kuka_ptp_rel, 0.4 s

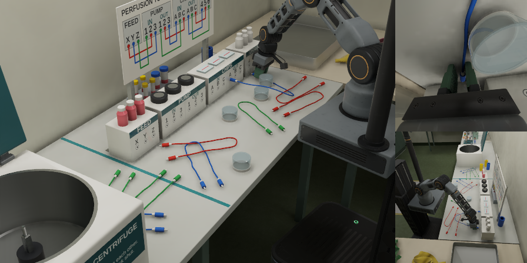R joints 16 53 86 9 31 -33, 595 -142 16, 19 3 -98, -15 99 0, 20. Torso joints 464. Base. Camera -543 1386 903, 60 -60 -53, -72 -70 -2

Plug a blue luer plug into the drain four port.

PTP_REL {A1 -0.35, A2 1.17, A3 -2.40, A4 -0.44, A5 1.19, A6 0.82}
